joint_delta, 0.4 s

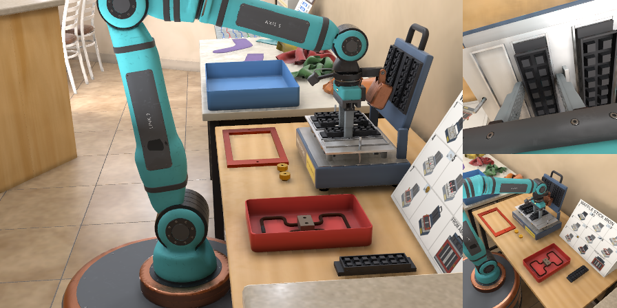R joints -22 -14 122 0 73 -3, 466 159 123, 0 0 -100, -41 91 0, 50. Camera 764 -1367 639, -35 87 -35, 93 36 -3

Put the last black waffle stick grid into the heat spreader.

R501497490500513499498
